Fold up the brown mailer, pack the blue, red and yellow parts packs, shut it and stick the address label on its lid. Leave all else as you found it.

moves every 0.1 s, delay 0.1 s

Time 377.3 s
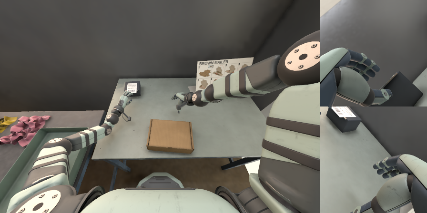C552 R528618351478597504474490596081t513490603i518589604m503589606r489590602e565518289 L452639382530550581483587453034t513484605i518437605m504437606r490436602e403605281 E500552

L499505518
L499505523
L499504523
L498501522
L498499520
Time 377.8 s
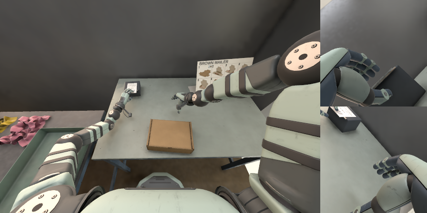C552 R528618351478597504474490596081t513490603i518589604m503589606r489590602e565518289 L451642392530550581483587453034t513484605i518437605m504437606r490436602e410607286 E500552

L499498513
hold
hold
hold
hold
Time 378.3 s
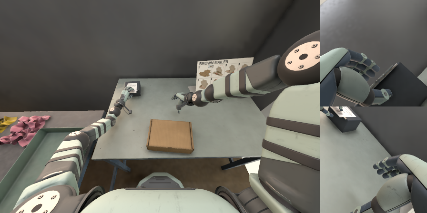C552 R528618351478597504474490596081t513490603i518589604m503589606r489590602e565517289 L450642397530550581483587453034t513484605i518437605m504437606r490436602e416608290 E500552

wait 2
Lt500495500i500504500m500504500r500503500
Lt500493500i500505500m500506500r500505500
Li500505500
Lt500494500i500505500m500506500r500504500
Lt500495500i500505500m500506500r500504500
Lt500495500i500505500m500506500r500504500
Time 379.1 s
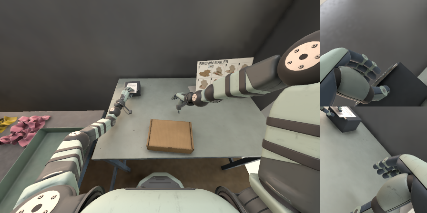C552 R528618351478597504474490596081t513490603i518589604m503589606r489590602e565518289 L450642397530550581483587453022t513477605i518443605m504443606r490441602e416608290 E500552

Lt500494500i500505500m500506500r500504500
Lt500494500i500505500m500506500r500504500
Lt500494500i500506500m500506500r500504500
Lt500494499i500506500m500501499r500504500
Lt500494500i500506500r500504500
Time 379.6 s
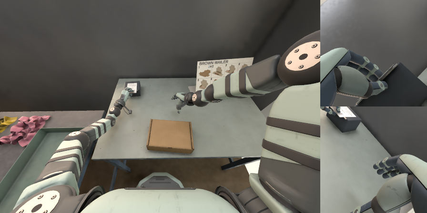C552 R528618351478597504474490596081t513490603i518589604m503589606r489590602e565518289 L450642397530550581483587453006t513469605i518450606m504451606r490447602e416608290 E500552

Lt500497499i500502499m500503499r500505500
Lt500492497i499505498m500505499r500508500
Lr500508500
hold
Li500505498m500505498r500502499
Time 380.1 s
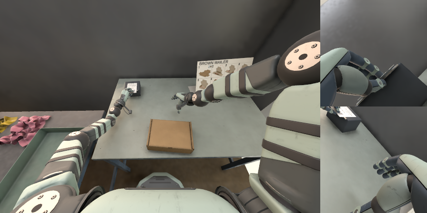C552 R528618351478597504474490596081t513490603i518589604m503589606r489590602e565518289 L450641398530550582483587453000t513465604i517452606m504452606r489455603e416608290 E500552

Lt501493497i500506498r501503498
Lt501492497
Lt501490497i500506498m500505498
L501497497t501489496i500507497r500502499
L501488495
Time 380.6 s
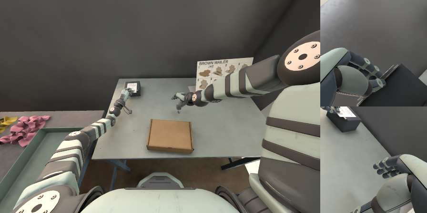C552 R528618351478597504474490596081t513490603i518589604m503589606r489590602e565518289 L450641398530549582483587454000t513465604i518453606m503453606r490455602e416608290 E500552

L501480491t501488495i499509496m501506497e480489494
L502475486t502488495r500502499e477487491
L502474484t502487495i499509497
L502476484t502486494m500505497
L502479484i499510496m500506497
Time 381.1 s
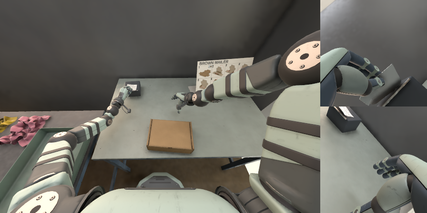C552 R528618351478597504474490596081t513490603i518589604m503589606r489590602e565517289 L451632393530550581483587453000t513463603i517454605m504455605r489457601e406602287 E500552

L502480484t502485493i499511495
L503480483t502484492
L503479482
L502480481
L502481481
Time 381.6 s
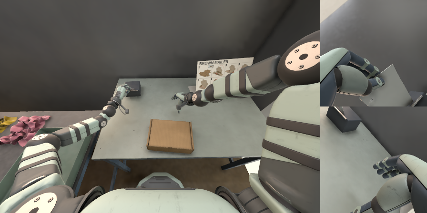C552 R528618351478597504474490596081t513490603i518589604m503589606r489590602e565517289 L452622384530550581483586453000t513462603i517454605m504455605r489457601e397595281 E500552

L502482481
L503481482501500501500
L502484485e492496490
L502491491500500500500
hold
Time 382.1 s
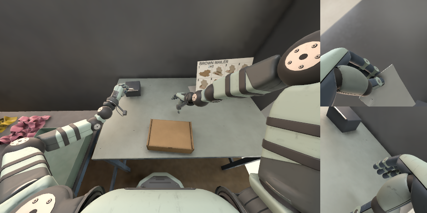C552 R528618351478597504474490596081t513490603i518589604m503589606r489590602e565518289 L452612376529550582483587453000t513462603i517454605m504455605r489457601e391590275 E500552

hold
Lt501485493m500507497r501502499
hold
hold
hold
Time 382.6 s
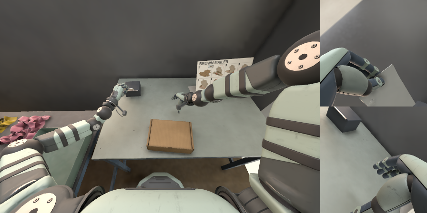C552 R528618351478597504474490596081t513490603i518589604m503589606r489590602e565518289 L453612375529550581483586453000t513462603i517454605m503456605r490458601e390590275 E500552

hold
hold
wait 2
B495500501
B483500503
B467499505
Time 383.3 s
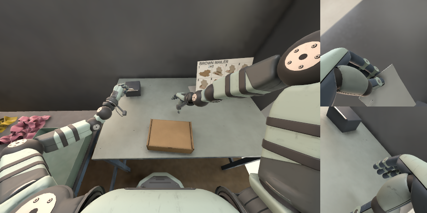C552 R528618351478597504474490596081t513490603i518589604m503589606r489590602e565518288 L453612375529550581483586453000t513462603i517454605m503456605r490458601e390590274 E500552

B454499507
B445498508
B441498509
B442498509
B449499508
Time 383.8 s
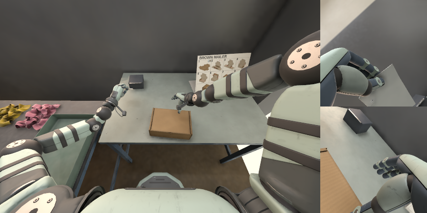C552 R528618351478597504474490596081t513490603i518589604m503589606r489590602e565517289 L453611375529550582483587453000t513462603i517454605m503456605r490458601e390590275 E500552

B459499506
B472500504
B487500502
hold
hold
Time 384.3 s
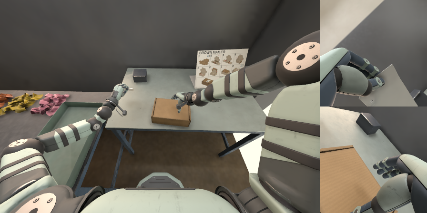C551 R528618352478597504474490596081t513490603i518589604m503589606r489590602e565518291 L453611376529550582483587453000t513462603i517454605m503456605r490458601e391591277 E500552

hold
hold
hold
hold
Lt501486494m501507496r499500500
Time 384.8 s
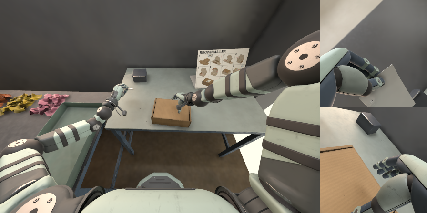C552 R528618351478597504474490596081t513490603i518589604m503589606r489590602e565517289 L453612375529550581483587453000t513462603i517454605m503456605r490458601e390590275 E500552

hold
hold
hold
hold
hold
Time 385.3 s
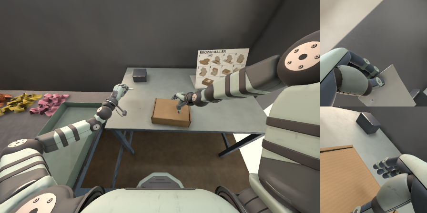C552 R528618351478597504474490596081t513490603i518589604m503589606r489590602e565518289 L453612375529550581483586453000t513463603i517454605m505456605r489458601e390590275 E500552

hold
hold
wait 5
Lt500485494m499508495r501501500
hold
hold
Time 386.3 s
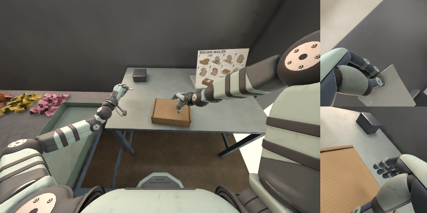C552 R528618351478597504474490596081t513490603i518589604m503589606r489590602e565518289 L453612375529550581483587453000t513463603i517454605m504456605r489458601e390590275 E500552

Lm501506497
hold
R503500500500498500500t500507501i500493501m500498499r500497500 L508499496
R508501504501492499500t500511501i500489501m500494499r500494500 L526499490500502500500
R512502508501487498500t500513501i500487501m500491500r500491500 L543499485500503500500
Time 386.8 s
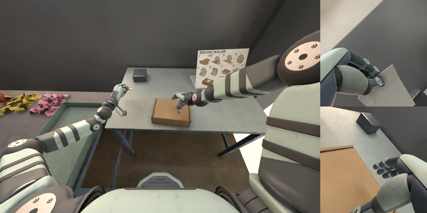C552 R528618351478597504473490596081t513491604i518587604m503588606r489589603e566518289 L454612375529550581483587453000t512463604i516454605m503456604r490459601e391591275 E500552

R514503509501485498500t500512500i500489500m500490500r500490500 L550498483500503500500
R514502509501484498500t500511500i500489500m500489500r500490500 L550499482500503500500e517515514
R513502509501484497500t500511500i500489500m500489500r500489500 L548499482501503500500
R512502508501485497500t500507500m500489500r500489500 L547499481501503500500
R512502508501485498500t500506500i500495500m500489500r500489500 L547499482500503500500
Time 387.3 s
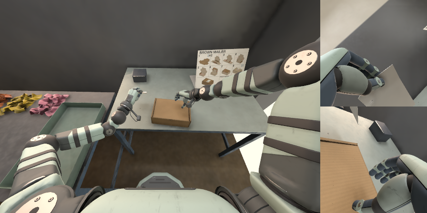C552 R534620356482598500448491585048t513510604i518568605m503573605r490574603e572523292 L477612366534550580481587454000t512463604i516454605m503456604r490459601e398597282 E500552

R513502509501485498500i500496500m500495500r500495500 L548499482500503500500
R513502509501485498500t500503500m500495500r500495500 L549499482500503500500e531518515
R512503508501485498500t499500500i499500500m500499500 L548499482500503500500e533519513
R512503509501485497500t500506499i500497499m500498499 L547498482500503500500e535518513
R512502509501485497500t500499500i500499500m500499500 L547498482501503500500e538516512
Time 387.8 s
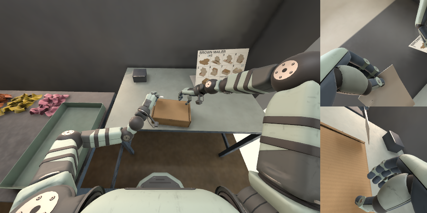C552 R541622361487599497426492567034t513516604i518562605m504563605r490563603e576530296 L503612357538550578478586455000t512463604i516454605m503456604r490459601e413606290 E500552

R511501509501485498500t500501500i500500501m500500501 L548500483501503500500e540515510
R511502508502485498500t501508499i500496500m500497500 L545503489500503500500e539512508
R512503508502485498500t500500501i500500501m499500500 L537511503500503500500t501486494i501510496r500502499e532508506
R510501507501487498500t500499500i500501500m500499500 L525514512
R504500503500493499500i500502500 L511509509
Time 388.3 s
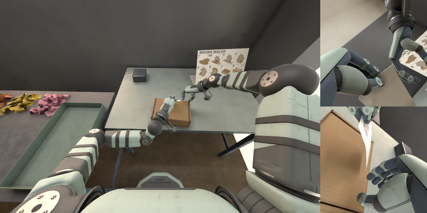C552 R548623366493600497410494543026t513521604i518559605m503561605r490562603e578539301 L526613352542550576476587457000t512463604i517454605m503456604r490459601e432613295 E500552

R500499500 L502502501i499508497m501507496
hold
hold
hold
hold
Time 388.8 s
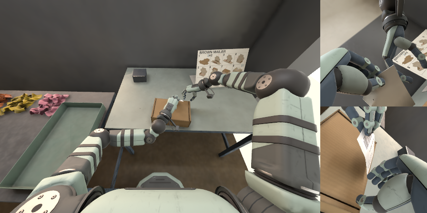C552 R549623367494600497407495538031t513517604i518561605m503561605r490562603e579542302 L530616354543550576475587457000t513463604i518454605m503456604r490460601e436613296 E500552

R498500499 L498500500
hold
hold
hold
L500506499
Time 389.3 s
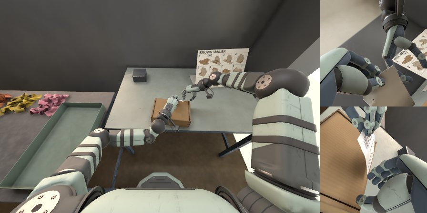C552 R549623367494600497408495538031t513517604i518561605m503561605r490562603e579542302 L529616354543550575475587457000t513463604i518454605m503456604r490460600e435613295 E500552

L501512500
L501515498
L500514495
L499513491
L498513489
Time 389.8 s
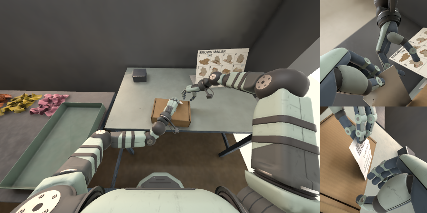C552 R549623367494600497408495538031t513517604i518561605m503561605r490562603e579542302 L530622354543550575475587457000t513463604i518454605m503456604r490460600e437615294 E500552

L498513489
L498513491
L498513491
L498514492e501509492
L499514492
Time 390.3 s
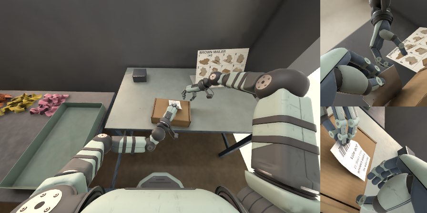C552 R549623367494600497408495538031t513517604i518561605m503561605r490562603e579542302 L529629349543550575475587457000t513463604i518454605m503456604r490460600e437619291 E500552

L499513493
L499508496
hold
L499500499
hold
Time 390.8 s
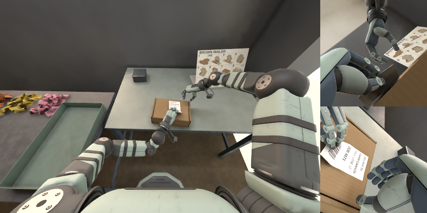C552 R549623367494600497408495538031t513517604i518561605m503561605r490562603e579542302 L529634347543550576476587457000t513463604i518454605m503456604r490460601e438622288 E500552

Lt499486494r500502499
hold
L499498499t500493497i499504498m501503498r500501499
L499497499t501500500i500501500m500501500r501500500
L499497499t500501500i500499500m500499500r500499500
